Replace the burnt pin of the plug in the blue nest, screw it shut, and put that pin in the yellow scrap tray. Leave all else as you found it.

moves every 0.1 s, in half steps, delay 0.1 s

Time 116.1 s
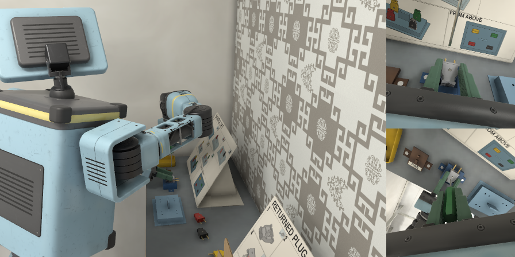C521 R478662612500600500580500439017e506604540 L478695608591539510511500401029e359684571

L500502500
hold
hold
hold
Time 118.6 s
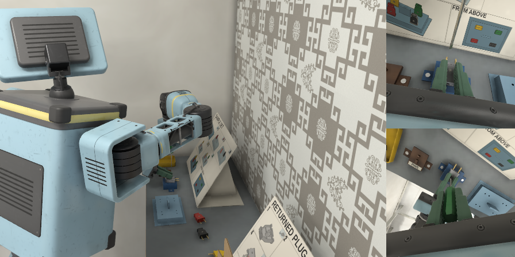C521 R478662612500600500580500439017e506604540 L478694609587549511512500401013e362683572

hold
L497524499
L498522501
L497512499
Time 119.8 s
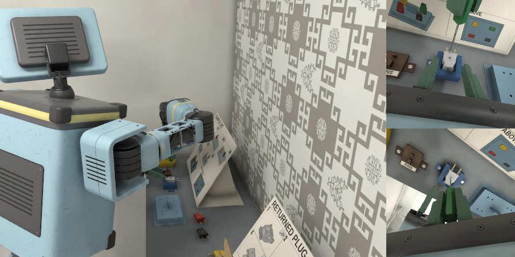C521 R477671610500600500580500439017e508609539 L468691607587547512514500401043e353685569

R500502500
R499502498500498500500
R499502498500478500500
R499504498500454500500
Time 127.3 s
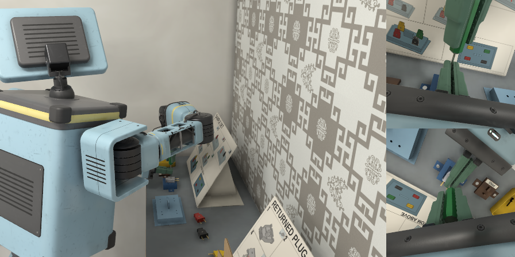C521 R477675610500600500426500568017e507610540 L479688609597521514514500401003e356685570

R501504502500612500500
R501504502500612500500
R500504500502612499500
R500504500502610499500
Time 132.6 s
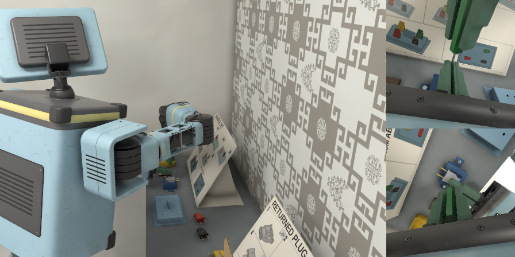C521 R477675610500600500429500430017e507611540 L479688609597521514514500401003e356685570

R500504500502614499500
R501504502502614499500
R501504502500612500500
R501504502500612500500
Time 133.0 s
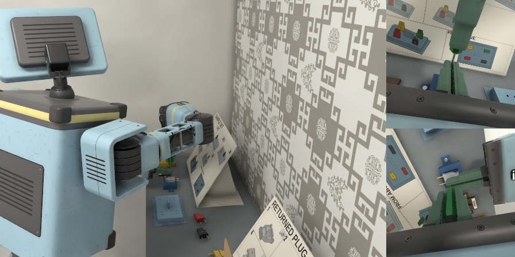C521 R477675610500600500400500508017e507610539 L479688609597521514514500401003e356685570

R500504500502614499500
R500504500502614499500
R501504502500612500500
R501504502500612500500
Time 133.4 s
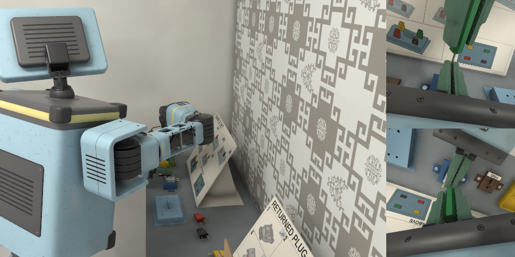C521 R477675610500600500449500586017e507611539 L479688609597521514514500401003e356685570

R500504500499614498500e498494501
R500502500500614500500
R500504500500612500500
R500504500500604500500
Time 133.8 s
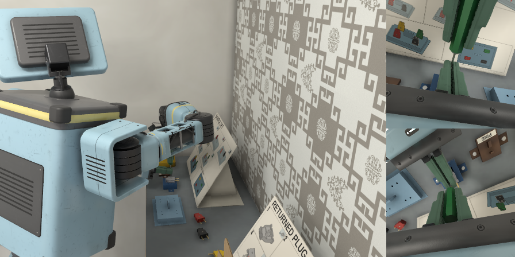C521 R477675610500600500532500595017e507610539 L479688609597521514514500401003e356685570

R500502500500566500500
hold
hold
R500502500500500500500
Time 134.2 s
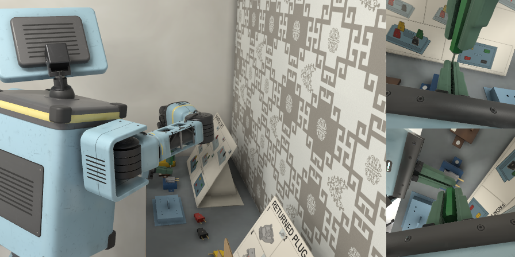C521 R477675610500600500566500575017e507610539 L479688609597521514514500401002e356685570

hold
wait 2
R500500500500500500510
R500500500500500500508
hold
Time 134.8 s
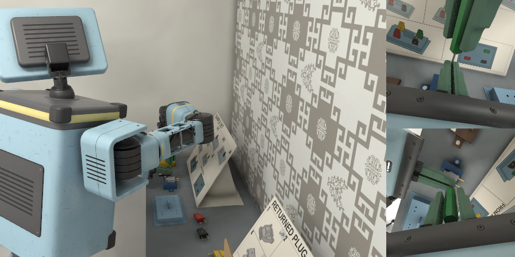C521 R477675610500600500567500575027e507610539 L479688609597521514514500401002e356685570

hold
R500498500500492500500
R500500500500452500500
R500500500500410500500
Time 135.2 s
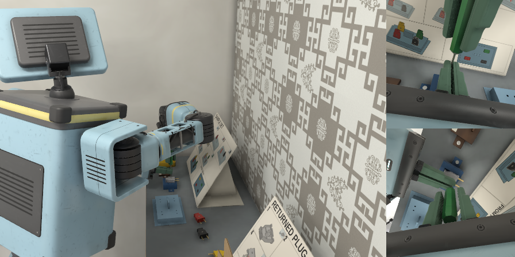C521 R477675610500600500554500584025e508610539 L479688609597521514514500401002e355685570

R500500500498394501500
R500500500498390501500
R500500500500388500500
R500500500500388500500
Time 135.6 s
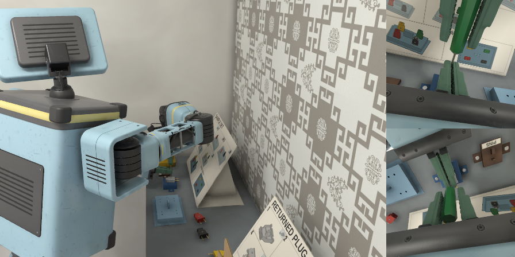C521 R477675610500600500474500597025e507610539 L479688609597521514514500401002e355685570

R500500500501390502500
R498500501501390502500
R500500500500388500500
R500500500500388500500
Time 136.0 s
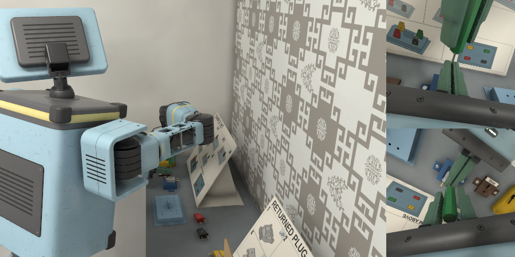C521 R477675610500600500416500554025e508610539 L479688609597521514514500401002e355685570

R500500500498390501500
R500500500498390501500
R500502500500388500500
R500502500500388500500
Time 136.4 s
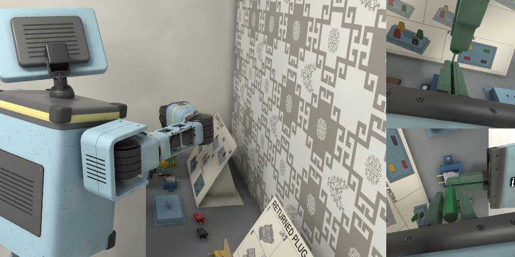C521 R477675610500600500404500473025e507611540 L479688609597521514514500401002e355685570

R500500500500390500500
R500500500501390502500
R500500500499388503500
R500500500498388501500e498492501
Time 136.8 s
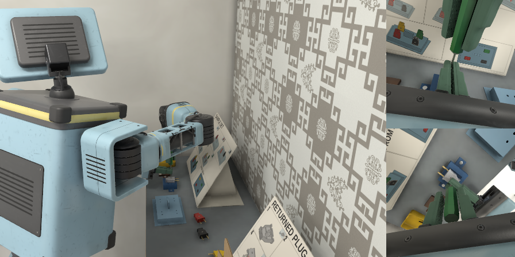C521 R477675610500600500466500406025e508611539 L479688609597521514514500401002e355685570

R500500500500390500500
R500500500500390500500
R500500500500388500500
R500500500500388500500
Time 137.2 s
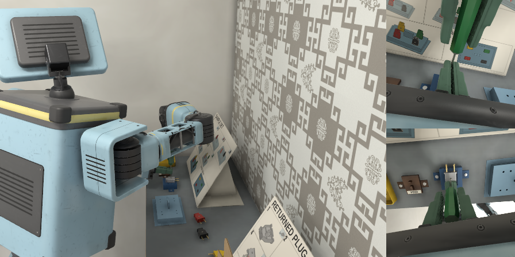C521 R477675610500600500548500412025e507610539 L479688609597521514514500401002e355685570

R500500500498390501500
R500500500498390501500
R500500500501388502500
R500500500501396502500
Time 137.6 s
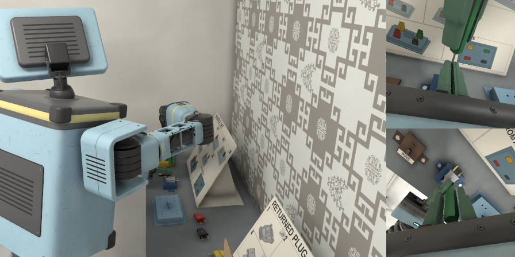C521 R477675610500600500595500467025e507611540 L479688609597521514514500401002e355685570

R500500500500436500500
R500500500499478498474
hold
hold
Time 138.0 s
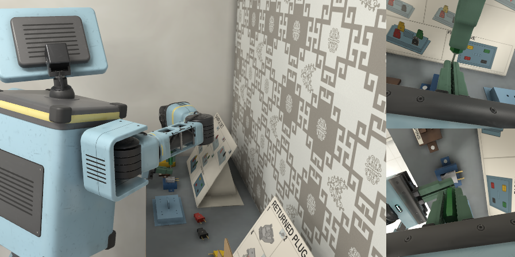C521 R477675610500600500600500506018e507611539 L479688609597521514514500401002e355685570

hold
R500500500500508500500
R500502500500548500500
R500504500500590500500
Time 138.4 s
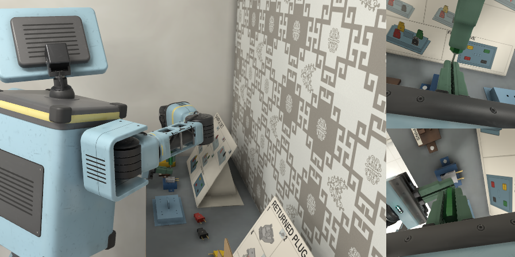C521 R477675610500600500600500499017e507611539 L479688609597521514514500401002e355685570

R500504500500606500500
R500504500500610500500
R500504500502612499500
R500504500502610499500e500496500
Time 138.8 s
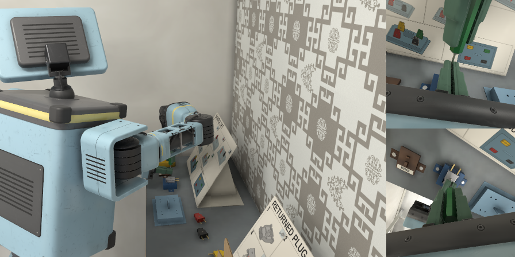C521 R477675610500600500560500420017e507611539 L479688609597521514514500401003e355685570

R500504500500610500500
R500504500500612500500
R498504501500612500500
R498504501502612499500
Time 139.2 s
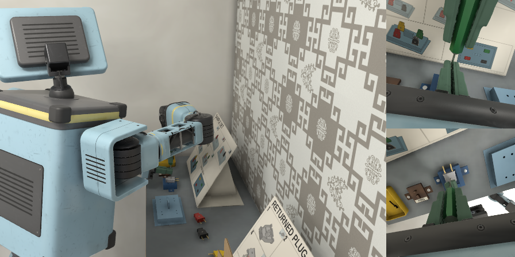C521 R477675610500600500481500402017e507610539 L479688609597521514514500401003e355685570

R500504500502610499500
R501504502500610500500
R501504502501612502500
R500504500502612499500
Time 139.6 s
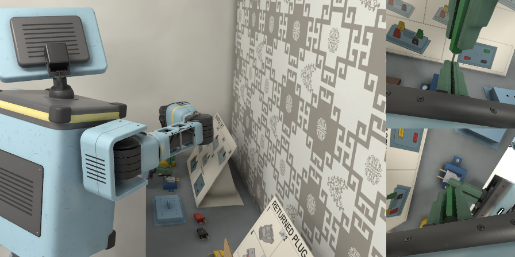C521 R477675610500600499420500440017e507611540 L479688609597521514514500401003e356685570

R500504500502612499500
R501504502500612500500
R501504502500610500500e499494503
R501504502502610499500
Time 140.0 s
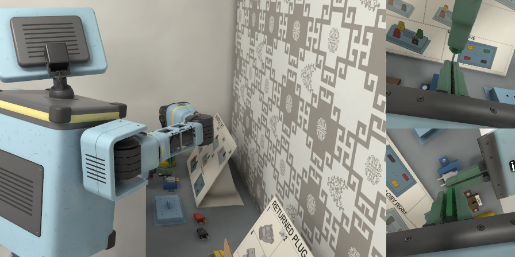C521 R477675610500600500405500531017e507610539 L479688609597521513514500401003e356685570

R500502500502612499500
R501502502500612500500
R501504502500610500500
R501504502500610500500
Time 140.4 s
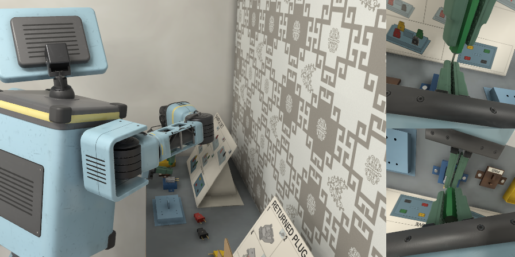C521 R477675610500600500451500587017e507610539 L479688609597521513514500401003e356685570

R500502500502612499500
R500502500499612498500
R501502502500610500500
R501502502500604500500
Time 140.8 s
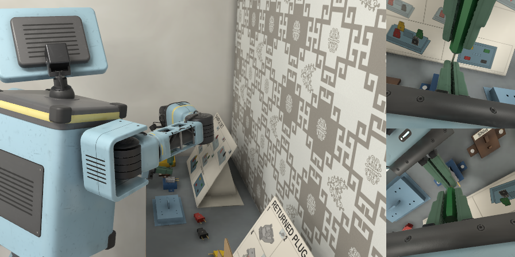C521 R477675610500600500532500595017e507610539 L479688609597521513514500401002e355685570

R500502500500564500500
R500502500500522500500
hold
hold
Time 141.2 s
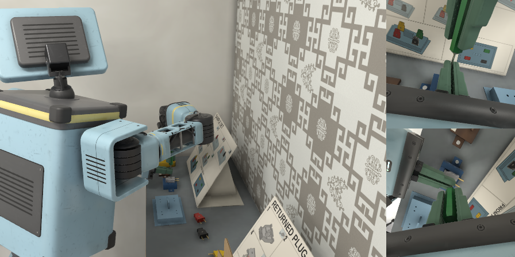C521 R477675610500600500566500575017e507610539 L479688609597521513514500401002e355685570

hold
R500502500500500500510
R500500500500500500508
hold
hold
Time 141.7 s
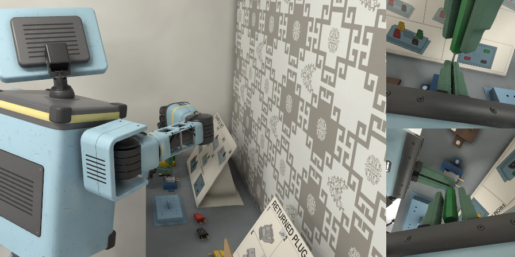C521 R477675610500600500566500575025e507611539 L479688609597521514514500401002e356685570

R500500500500492500500
R500500500500452500500
R500500500500412500500
R500500500500394500500
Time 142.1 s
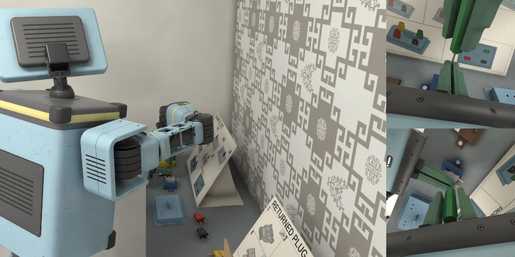C521 R477675610500600500546500589025e507610539 L479688609597521514514500401002e355685570

R500502500500390500500
R500502500500388500500
R500500500500388500500
R500500500498388501500
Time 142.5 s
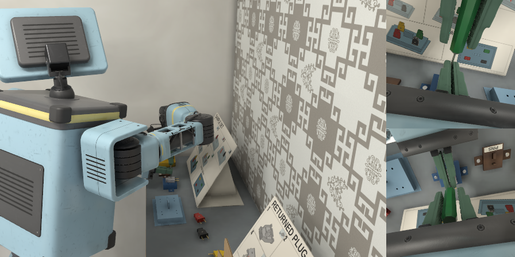C521 R477675610500600500464500593025e507611539 L479688609597521514514500401002e355685570

R500500500498390501500
R498500501501390502500
R500500500501388502500
R500500500500388500500
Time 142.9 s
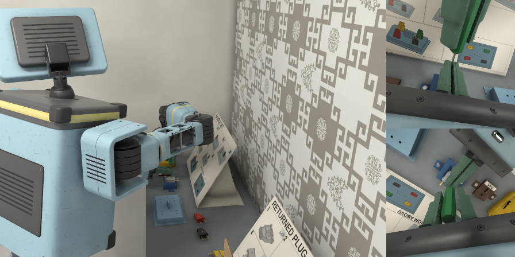C521 R477675610500600500411500545025e507611539 L479688609597521514514500401002e355685570

R500500500500390500500
R500500500500390500500e498494501
R500502500500388500500
R500500500500388500500
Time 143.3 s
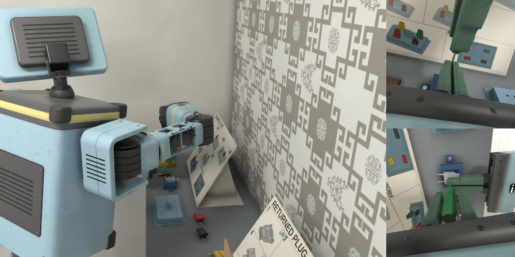C521 R477675610500600500407500463025e507611539 L479688609597521514514500401002e355685570

R500502500498390501500
R500500500498390501500
R500500500498388501500
R500500500500388500500
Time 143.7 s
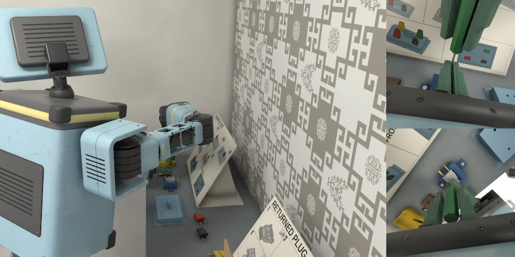C521 R477675610500600500476500403025e507611539 L479688609597521514514500401002e355685570

R500500500501390502500
R500500500499390503500
R500500500500388500500
R500500500500388500500
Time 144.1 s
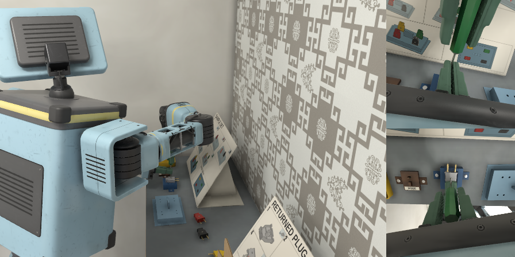C521 R477675610500600500557500418025e507611539 L479688609597521514514500401002e355685570

R500500500500390500500
R500500500500390500500
R500500500500396500500
R500500500498436501500
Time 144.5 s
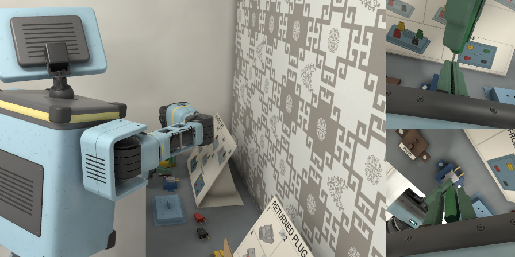C521 R477675610500600500597500477025e507611539 L479688609597521514514500401002e355685570

R500500500498478501474
hold
hold
hold
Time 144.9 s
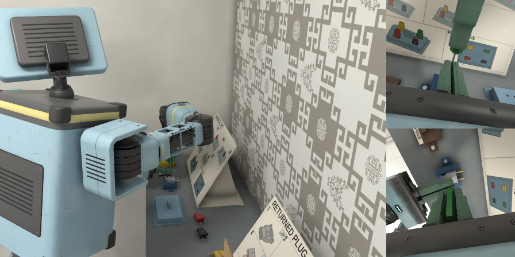C521 R477675610500600500600500506018e507611539 L479688609597521514514500401002e355685570

R500502500500508500500
R500502500502546499500
R500504500501590497500
R500504500500608500500e501496502
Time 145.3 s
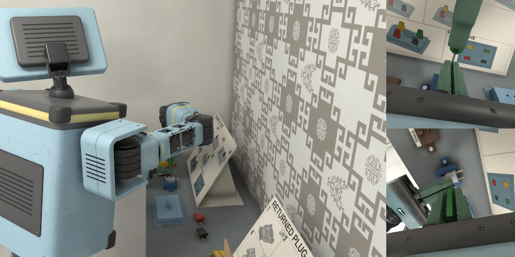C521 R477675610500600500600500491017e507611539 L479688609597521513514500401002e355685570

R500504500500610500500
R500504500500610500500
R500504500500612500500
R500504500500612500500
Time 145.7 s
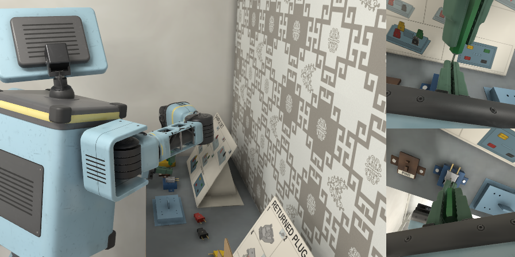C521 R477675610500600500561500421017e507610540 L479688609597521514514500401003e355685570

R500504500500612500500
R500504500500612500500
R500504500500610500500
R500504500500610500500
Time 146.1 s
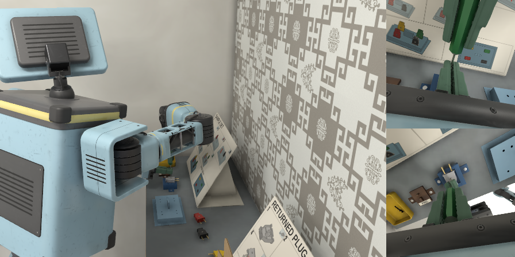C521 R477675610500600500480500402017e507611540 L479689609597521514514500401003e356685570

R500504500500612500500
R500504500502612499500
R500504500502612499500
R500504500500612500500
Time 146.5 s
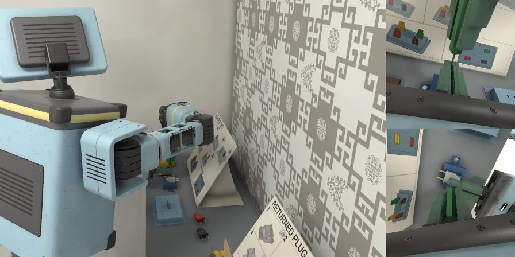C521 R477675610500600500414500449017e507611539 L479689609597521514514500401003e356685570

R501504502500610500500e498496501
R501504502500610500500
R501504502500612500500
R500504500502612499500
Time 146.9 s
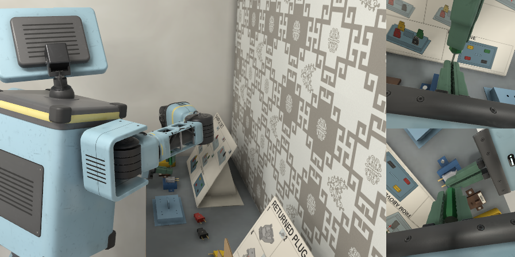C521 R477675610500600500409500541017e507611540 L479689609597521514514500401003e356685570

R498504501502612499500
R501504502500610500500
R501504502500610500500
R501504502500612500500
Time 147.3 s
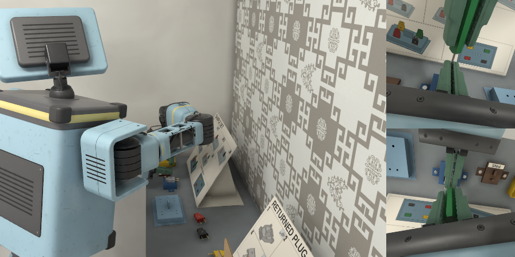C521 R477675610500600500470500595017e507611539 L479689609597521514514500401002e356685570

R500504500502612499500
R500504500502612499500
R501504502500604500500
R501504502500564500500
